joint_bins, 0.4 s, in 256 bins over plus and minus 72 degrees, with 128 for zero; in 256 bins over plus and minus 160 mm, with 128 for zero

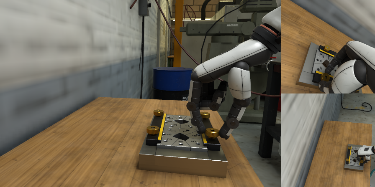R joints -35 -20 140 -59 49 68, 438 151 77, 3 -1 -100, 96 -27 3, 13, tips 24 42 177, 22 90 178, 10 63 98, -14 59 89, -30 58 80. Torso joints 455. Base. Camera 520 618 243, 16 -97 -20, -99 -16 1

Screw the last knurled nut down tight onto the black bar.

128 128 128 128 128 128 1 114 136 128 143 120 128 128 128 128 128 128 128 128 128 128 128 128 128 128
